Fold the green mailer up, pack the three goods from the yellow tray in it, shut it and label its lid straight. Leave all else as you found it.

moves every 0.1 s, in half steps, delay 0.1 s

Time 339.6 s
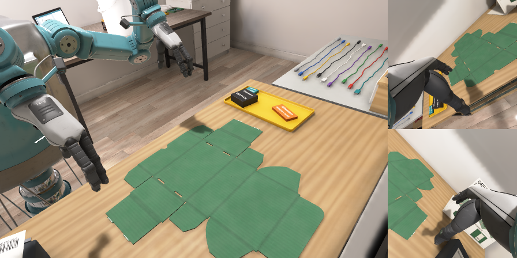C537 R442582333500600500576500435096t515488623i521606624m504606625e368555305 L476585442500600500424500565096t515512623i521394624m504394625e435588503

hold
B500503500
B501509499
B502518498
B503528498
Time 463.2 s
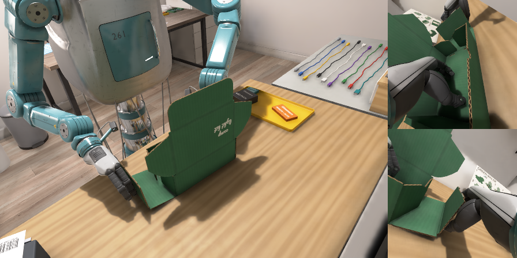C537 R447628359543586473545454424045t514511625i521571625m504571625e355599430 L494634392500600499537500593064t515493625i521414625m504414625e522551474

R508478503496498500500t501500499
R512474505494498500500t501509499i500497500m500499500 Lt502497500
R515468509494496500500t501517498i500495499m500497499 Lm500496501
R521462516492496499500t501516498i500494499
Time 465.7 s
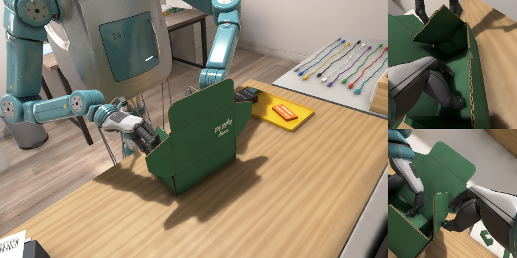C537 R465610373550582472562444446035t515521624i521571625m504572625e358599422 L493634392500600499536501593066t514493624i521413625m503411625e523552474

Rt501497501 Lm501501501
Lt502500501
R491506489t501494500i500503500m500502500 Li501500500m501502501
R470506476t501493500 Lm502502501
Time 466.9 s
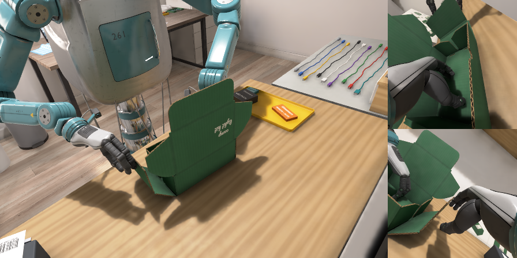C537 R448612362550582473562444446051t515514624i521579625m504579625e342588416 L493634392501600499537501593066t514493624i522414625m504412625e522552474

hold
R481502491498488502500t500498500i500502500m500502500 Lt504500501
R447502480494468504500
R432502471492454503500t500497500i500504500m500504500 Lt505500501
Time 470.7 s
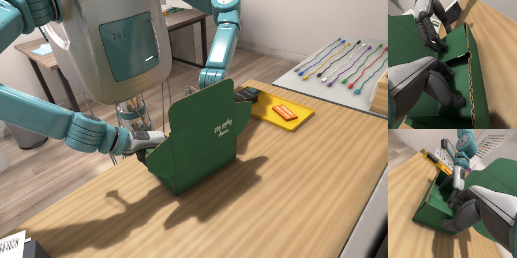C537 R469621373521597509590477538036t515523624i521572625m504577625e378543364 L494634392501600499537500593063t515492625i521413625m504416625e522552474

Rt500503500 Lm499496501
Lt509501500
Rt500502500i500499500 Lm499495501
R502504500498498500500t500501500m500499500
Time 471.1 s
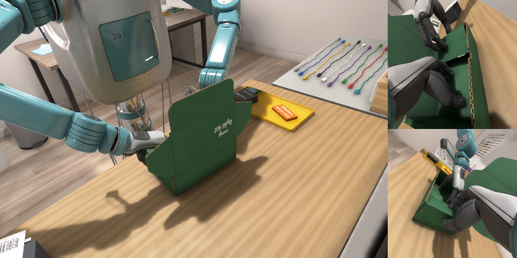C537 R469621373521597509590477537035t515523624i521571625m504576626e378543364 L494634392501600499537500593063t515492624i521412625m504415625e522552474

R502508498490494499500 Lt509502501i500502501m499494502
R504510498484492501500t500504499i500497499m500498499
R504512496480490503500t500507499i500495499m500498499
R504512496480492501500m500498499 Li500502500m500493501
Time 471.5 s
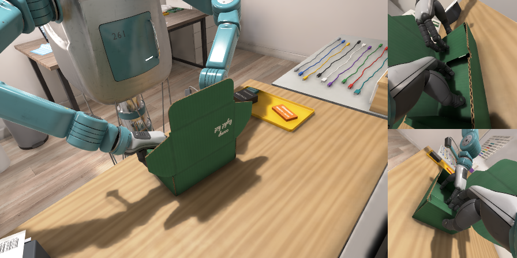C537 R469622373521598501588481543034t515524624i521570625m504575625e380541364 L494634392501600499538501593063t515492625i521413626m504415625e523552474

R504516494478494496500t500505499 Lt509503501
R504520494479496492500m500499500 Lm500492501
R502522494479496490500t500505499i500497500m500499500 Lt509504500i500502500
R502520494479496490500t500505499m500499500 Lm499493501
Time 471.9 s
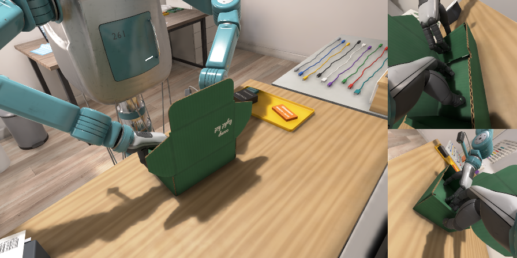C537 R470625372524596487586485550029t515526624i521568625m504573624e382539363 L494633392501600500537500593063t515492625i521413626m504414625e522552474

R502518494479498492500t500506499i500496499m500498500 Lm499492501
R502514494476498494500t501506499i500495499m500498500 Lt510504500
R501512492476498494500t501507499i499494499m500498500 Lt510505500
R501510490476500494500t501508498i499494499m500498500e538472501 Li500502500
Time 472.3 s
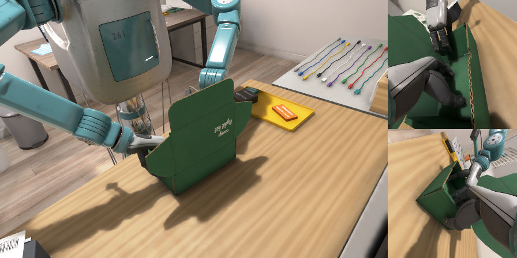C537 R470627371530591472584489554024t516529623i521566624m504571624e389533363 L494634392501600499537501593064t515492625i521413626m504413625e522552474

R501508490477500492500t500509498i499494499m500497500e522490502 Li500502500
R501506492479500492500i500492498e508500501 Li500502499
R501504492479500490500t500509498i500490498m500497500e502510500 Lm500494501
R501504490479500490500t499510497i500489497m500497499e496512500 Lt510506500
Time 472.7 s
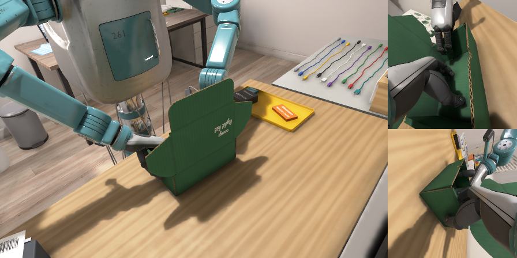C537 R470628370535584458583493556020t516532623i521566625m504568624e391532363 L494634392501600499537500593064t515492624i521415625m504412625e522552474

R501502490479500490500t499511497i499488497m500497499e492516499 Li500498501
R501502488481502491500t499511497i499487496e488516499 Li500498501
R503502488488502495500t499513496i499486496m500498499e494512500 Lt509506499m500495501
Rt499513496i499485496m500498500 Lt509506499i500499500
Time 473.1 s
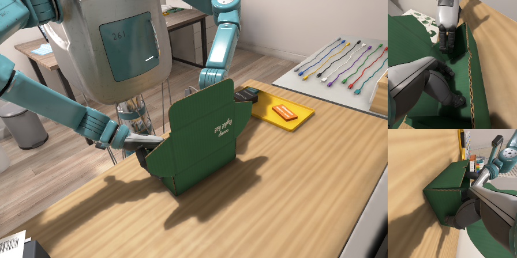C537 R469627370541575448582495557017t517533623i521566625m504566624e390535363 L494634392501600499537501593065t516493625i521414626m504412625e523552474

Rt499515495i499484495m500497499
Rt499516495i499483495 Lt505504500m500496501
R503502490t499517494 Lt504504501
R500502494i499482494m500497499 Lt503503501m501497501
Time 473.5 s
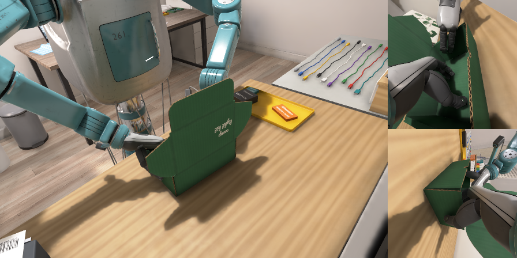C537 R469627370541575448582495557016t517534623i521566625m504565623e389535363 L494634392500600499537501593067t519495624i521414626m504412625e523552474

R500500498500500500500t499518493i499481494e490502499
R500500498t499519493e490502499 Lt502503500
Rt500522492i499479493m500495499e496500500 Lt501502500
Lt500502500m501497501
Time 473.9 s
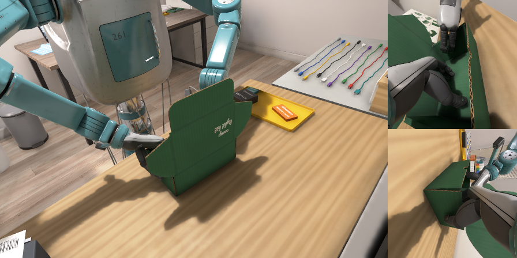C537 R469627370541575448582495557016t517533623i522565625m504564623e388535363 L494634392500600499537501593067t519495624i521414625m504412625e523552474

Rt500524490i498478492 Li500498499
Rt500525489i498477491m500495498 Lt499501500m501498501
Rt500526489 Li500498500
Lt498500501i500500501
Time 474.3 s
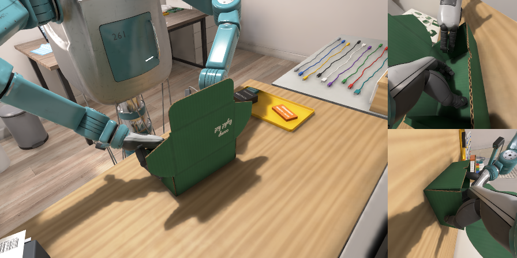C537 R469627370541575448582495557015t516534623i521565625m504563624e388535363 L493634392500600499536501593068t518495624i521412625m504412625e523552474

Rt501528488i499476491m501494498 Lm501498502
R500498498t501529487i499475490 Lt497499501i500501500
R500496498m500493497e490504501 Lt497499500
Rt502531486i501473489m500492497e488500499 Lt496498500i500501500
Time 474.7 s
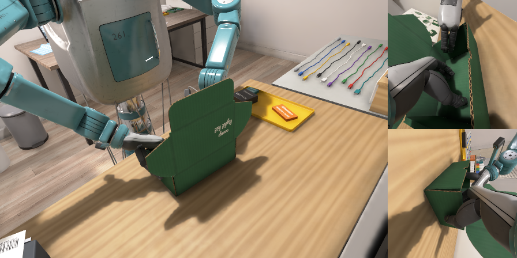C537 R469627370541575448582495557011t516535623i518561625m504561623e387536363 L493634392500600499536501593068t518496625i521413625m504413625e522551474

R502494498t501526489i502479492m500495498 Lm501498502
Ri502485494m500497500 Lt496497500
Rt501527487i501483492m500496499 Lt495496500
Rt500530484i498481491m500495498
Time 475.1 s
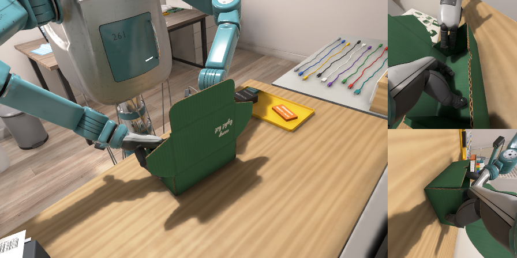C537 R469627370541575447582495557004t517538623i520556624m504558623e387536363 L493634392500600499536501593068t517496625i521413625m504413625e523552474

Lt495495500
Rt501532484i501479490m500493497 Lt494494500
Rt500531484i497480491
R504498502t499530486i496482492 Lt494493500
R504504500t498523490i497486494m501496498
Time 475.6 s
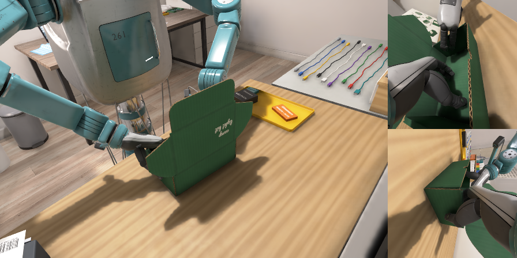C537 R469627370541575447582495557004t516538623i522556624m504558623e387536363 L493634392500600499536501593068t517496624i521413626m504413625e523552474

R506510498t497518493i499489496m501498499 Lt493492500
R506518498t497515495i500491497m501499500e494520502 Lm502498502
R506524496t498512495i500493497e492528503
R507528492t499511496i500495498m500500501e496528504 Lt493492499
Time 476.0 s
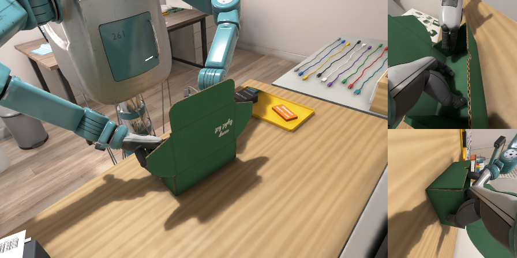C537 R469629370541574447582495557005t512537623i521555624m505558623e385539363 L493634392500600499535501593067t516495624i521413626m503412625e523552474

R507528492t502510497e498526504 Lm503499501
R505528492500500500500t504509498i500496499e498526504 Lt493491499
R504528494t505508498i499497499m500500499e498526504 Lm503500501
R502530494t505508498e498526504 Lt492491500
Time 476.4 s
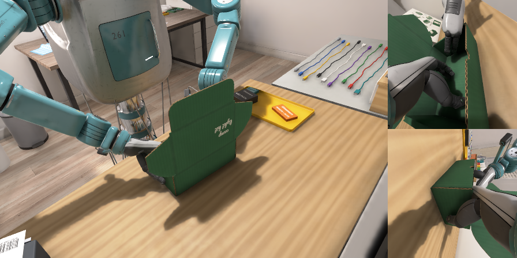C537 R470632369541574447582495557006t510536623i521555624m505558623e385543364 L493634392500600499535501594067t516494624i521413626m504411625e523552474

R501534492500500502500t506510498i499496499m500502501e496530506
R501532492 Lm502501502
Rt505510497 Lm501502501
R500530494t505509497i500497499 Lt494492500
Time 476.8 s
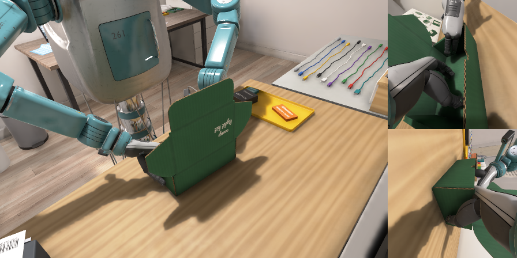C537 R470632369540575448583495556007t511536624i520555624m505560624e384544364 L493634393500600499535501593066t514493624i521413626m505411625e522552474

hold
Lt495492500m501503501
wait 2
Re481538509
Re465554513 Lm501504502
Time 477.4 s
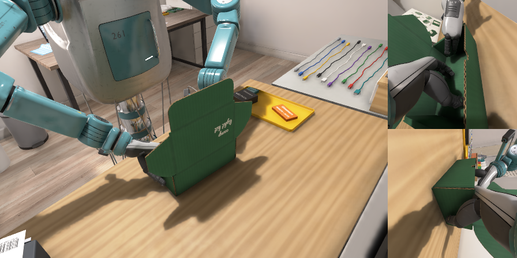C537 R470633369540575448583495556007t511535623i520555624m505560624e383545364 L493634392500600499536501593066t514493624i521413626m505412625e522552474

Re459558517 Lt496492501
Re460562521 Lm501504501
Re462562523 Lm501504501
Re464560525
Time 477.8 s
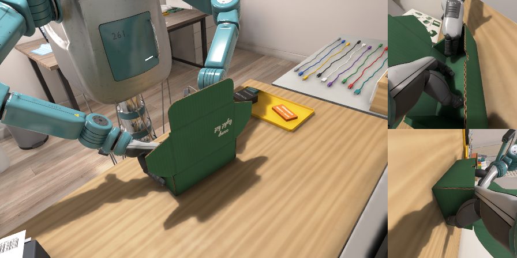C537 R470633369539576448583495556007t511536623i520555624m505560624e376552367 L493633392500600499536501593066t514493625i521413626m504412626e522552474

Re468558526
Re470556528 Lm501504501
Re472556530 Lt497491499
Re474556530 Lm501505500
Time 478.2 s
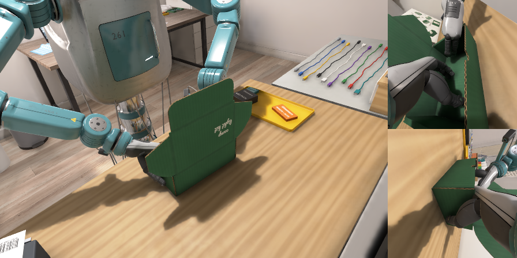C537 R470633369539576448583495556007t511536623i520555624m505560624e371559370 L493633392500600499536501593066t514494625i521413626m504412626e522552474

Re476556532
R501528492e478554532
Re479554535
Re479554537 Lt498491500
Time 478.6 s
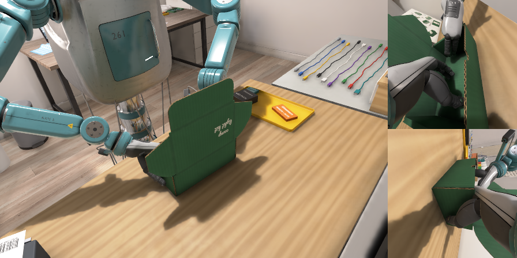C537 R470633369540576448583495556007t511535623i520555624m505560624e367565374 L493634392500600499536501593066t514494624i521413625m504412625e522552474

Re484548533 Lm500506501
hold
hold
Lt499491500
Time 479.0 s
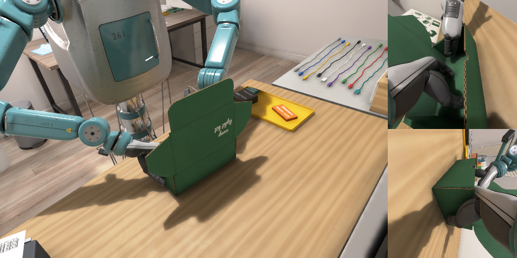C537 R470633369540575448583495556007t512535624i520555624m505560624e366569377 L493634392500600499536501593066t514494624i521413626m504412625e523552474

Lt499490500
R500526494t503508498
R500518496498500500500t501503500i500499500 Li501500500
R500508498500500500500t500499500i500501500 Lt500492500i500502500
R500506498i500501500m500502500 Lt501490500i500507500m500509500
R500506498t501498500i500502500m500503500 Lt501487500i500512500m500512500
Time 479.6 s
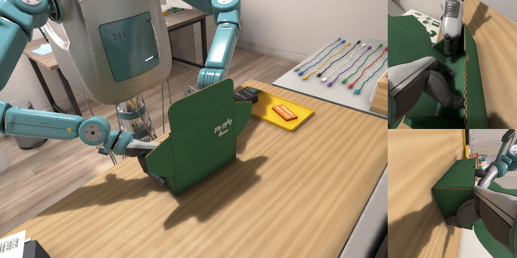C537 R469632369539576448583496556009t511534624i520556625m505560624e365569376 L493634392500600499537501593066t514494624i521414625m504413625e523552474

Rt500498500i500502500m500503500 Li500512500m500512500
Rt501494500i500506500m500505500 Li500511500m500512500
Rt502492500i500510500m500507500 Li500512500m500512500
Ri500509501m500505501 Lt501498500m500510500
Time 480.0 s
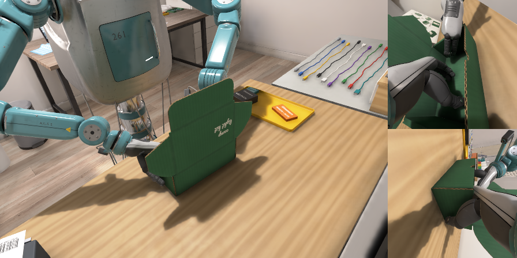C537 R469632369539576448583495556017t512531624i520560625m505565624e365569377 L493634392500600499537501593059t515495624i521417626m504425625e523552474

Rt502495501i500507501 Li500511499m500505500
Li500510499m500504500
Rt501499500 Li500511499
Rt501500500 Li500512499
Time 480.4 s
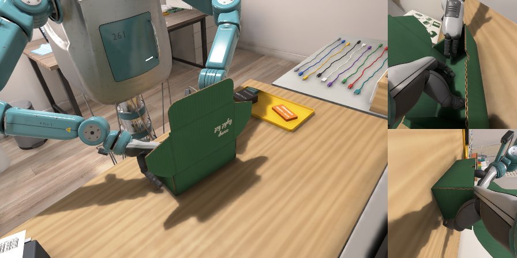C537 R469632369539575448583495556030t514524625i521569625m505569625e365569377 L493634392499600498537502593056t515496624i521419626m504432625e523552474

Li500512500
Ri501500500 Li500512500
Li500512500
Li500513499
Li500511499
Lt501482500i499511498m500504499
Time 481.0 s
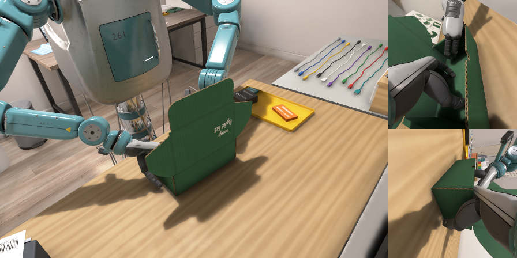C537 R469632369540575448583495556030t515524625i521569625m505569625e365569377 L493634392499600498537502593055t515497624i522420626m504434625e523552475

Lt502467497i499520496m500509497
R498504500 L503530512t504455491i499529492m501512495
R487482515 L503498508t504456491i499527493
R474456532 L498454500t504458489i499516495m500504498e516462503
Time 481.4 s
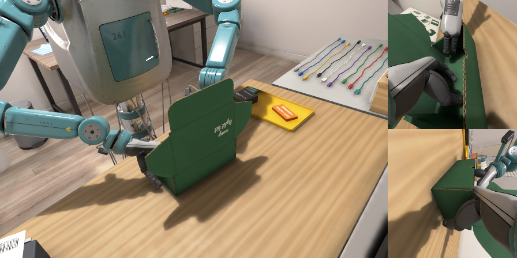C537 R468631371539576448583496556030t515524625i521569625m505569625e363569377 L493634394500600502537498593005t517465620i520446620m505445621e523551475

R467438544 L500412496t502481493i500509498e524436506
R469444542 L500412502t498516507i501487506m499488505
R484472523 L500454502t498517507
hold
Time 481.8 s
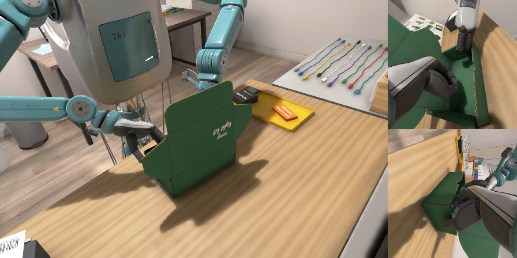C537 R463620378540575447583495556029t515524625i521569625m505569625e356564378 L493619394500600500537500593013t516466623i521438625m504437624e527540476

hold
Lt500502500i500499500
R500500502 L500500502
R498496504 L500494500
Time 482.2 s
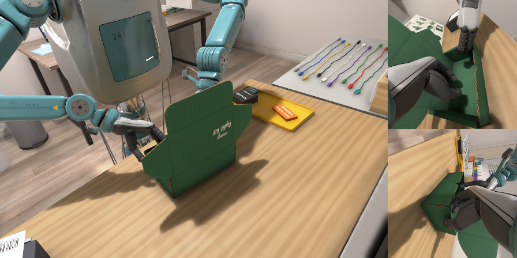C537 R463620378540575448583495556029t515524625i521569625m505569625e356564378 L493619393500600500537500593023t515472624i521434626m504434625e527541476

R495488508 L500484500
R491474509508500505500 L513470511498512502500
R487460509519498511500t500501500i500499500 L536456529496528504500
R492464499529496518500m500499500 L553458538494540506500
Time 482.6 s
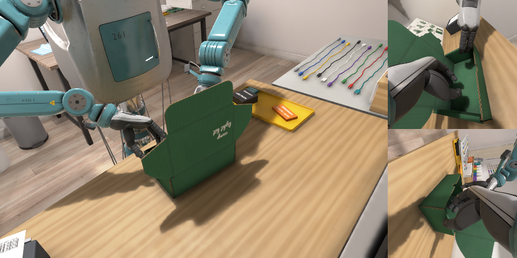C537 R461615380537580453583495556029t515524625i522569625m505569625e355560376 L497612396499600499545502589023t515472624i521434626m504434625e531539481

R499480482536496523500 L557476542492546505500
R506492468540496525500t501502500i500499500 L557494544492546505500
R513496463544494525500t500501500 L553514542494544506500
R515496463546494525500t500502500i500499500 L544524533494536506500
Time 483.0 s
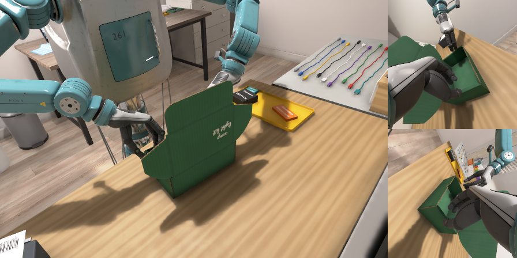C537 R461613375523595479582493557027t515526624i521568625m505568625e362553370 L508610405494600494572509569023t515472624i521434626m504434625e536548491

R517496461546494525500t500506499i499496499m500498499 L523518516
R514496469540496523500t500501500i500499500m500498500e563508489
R507498486523498512500e537502493 L500500500
hold
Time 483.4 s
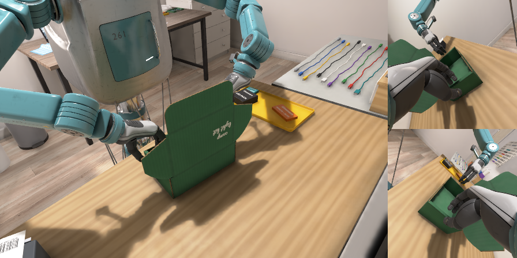C537 R463612370509599506581489558022t515529624i521566625m505566625e373554368 L511612407492599493577511563023t515472624i521434626m504434625e535551492

hold
hold
hold
hold
R498500502
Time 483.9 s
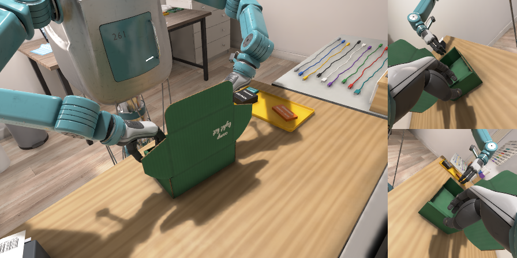C537 R463612370509599506581489557023t515528624i521566625m505566625e373554367 L511612407492599493577511563023t515472624i521434626m504434625e536551492

R498498502
hold
hold
hold
R496508496500504500500 L501508490500506500500
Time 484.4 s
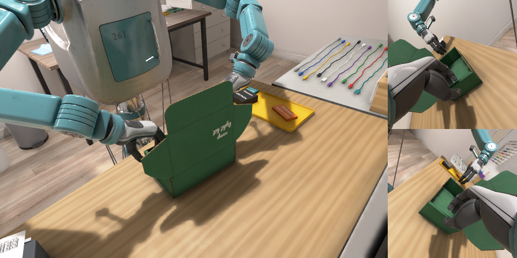C537 R463612370509599506581489557023t515528624i521566625m505566625e373554368 L511612407492599493577511563023t515472624i521434626m504434625e536551492

R491516491500506500500 L499516480500508500500
R493522491 L499522484
R498522496500502500500 L501522492
R500524502 L502524500e495504492
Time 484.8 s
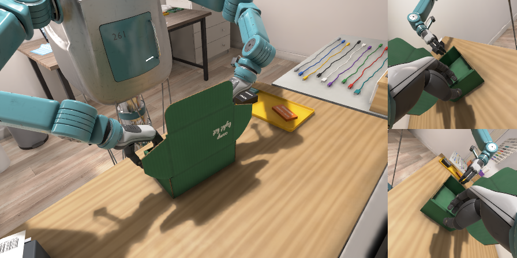C537 R462615369509599506583489555023t515528624i521566625m505566625e372555368 L511615404491599493579511561023t515472624i521434626m504435625e532553488

R500524502 L502528502e494506494
R498524500m499502502 Lm500498502
Rm499503502 L504526504m500497503
Lm500496504
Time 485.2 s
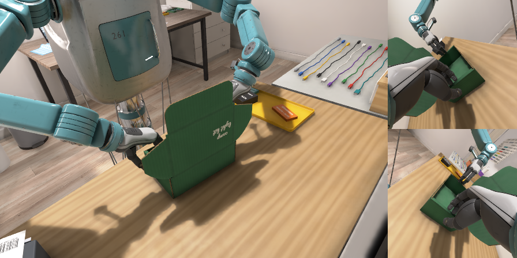C537 R462616370511599505583488555022t515528624i521566625m504563623e372556368 L511616404491599491579513560022t515472624i521434625m504436623e532553488

Lm500495504
R496520496 Lm500494505
R499516492500496506500i499500500m500504504 L501520508506496498500
R501512488500492504500 L499516512506492498500m500493506
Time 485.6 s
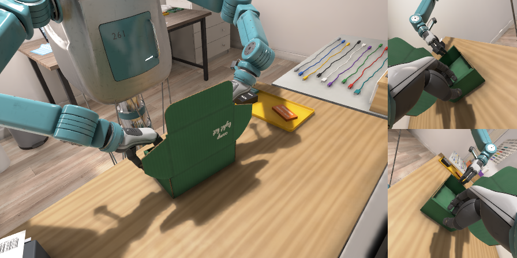C537 R462616369510599506582488556023t515527624i521566625m504564622e373556368 L511616404491599491578512562023t515472624i521433626m504436623e532553488

R505510484500488504500m500504505 L495516514506490498500m500493505
R507510484500488504500m499506505 L489514515504490498500m500493505
R509510485500488504500m499507505 L487516517504488498500
R509512483500488502500m499508505 L487516517504488500500m500493504
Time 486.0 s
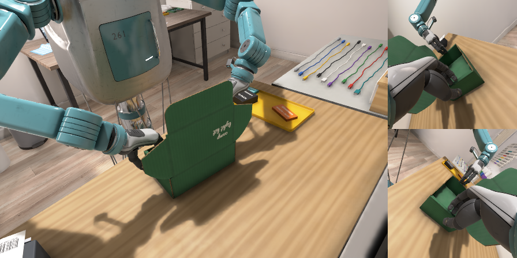C537 R464616367509599507577489563023t515527624i520566625m505565625e377557368 L510615406493599490572512568023t515472624i521434626m504435626e535551493

R509512483498486502500i501500500 L485518517506488500500
R511506487498486502500m499501501 L485518515506488500500
Rm500496498 L487518515
R502502496i500497500m500496497 Lm501494503
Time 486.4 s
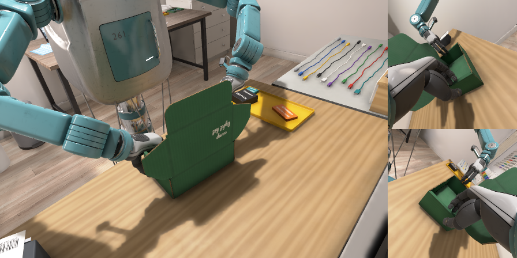C537 R465617365508599507571489569026t515527624i522568626m503570628e383558368 L508615407493599490566512574024t515472624i521434626m503433626e537550496

Rm501497497 Lm501495502
Ri499497499
R498496498 L497510510504500500500t500501500i500499500m501495502
R494470500 L501470518504492500500
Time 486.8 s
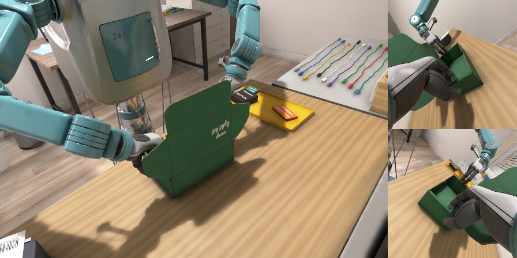C537 R465617365508599507571490569024t515527624i521567625m504567625e383557368 L508615408493599490566512574025t515473624i521434626m504431626e538550496

R490442499t500497500i500500499m500502500 L510430527504482500500t500502500i500498500m501495501e528436534
R482430503494504496500t500496500i500504500m500503500 L526430528502466500500m500500499
R474434502489510489500t500497500 L538464529502452500500t500502500i500498500m500502498
R462444499481516483500t500493500i500508501m500507500e413458506 L544490527502446500500t500502500i500498500
